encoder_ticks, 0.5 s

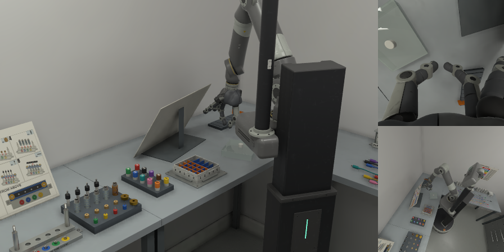R joints -18 30 -13 124 16 25 -43, 519 64 99, 10 4 -99, 91 40 11, 12, tips 0 -19 176, 30 125 157, 0 16 178, -30 125 157. Torso joints 857. Camera -1583 871 976, 89 -26 -37, -28 -96 1
1841,2393,1902,3461,2235,2334,1554,12,0,-19,176,30,125,157,0,16,178,-30,125,157,857

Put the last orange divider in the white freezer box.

1837,2475,1814,3322,2257,2416,1702,12,0,-19,175,30,124,157,0,16,178,-30,125,157,857
